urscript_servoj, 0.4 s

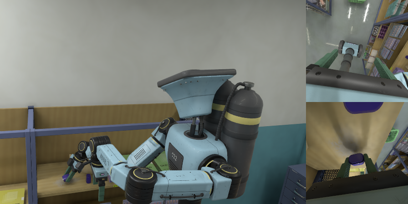R joints 43 -3 65 83 -14 -85 108, 498 -515 1077, 49 -2 -87, -13 99 -9, 40. L joints 94 3 -89 84 -86 92 -99, 417 -63 1285, 0 0 -100, 0 -100 0, 110. Torso joints 559. Camera 645 966 2014, -37 -88 -30, -93 36 9
servoj([0.7530, -0.0476, 1.1277, 1.4469, -0.2438, -1.4904, 1.8859]) # right
rq_move(162) # right
servoj([1.6449, 0.0534, -1.5496, 1.4701, -1.4996, 1.6030, -1.7231]) # left
rq_move(0) # left
set_torso([0.559])

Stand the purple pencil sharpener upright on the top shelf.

servoj([0.7671, 0.0188, 0.9836, 1.3361, -0.4531, -1.5799, 1.8829]) # right
rq_move(190) # right
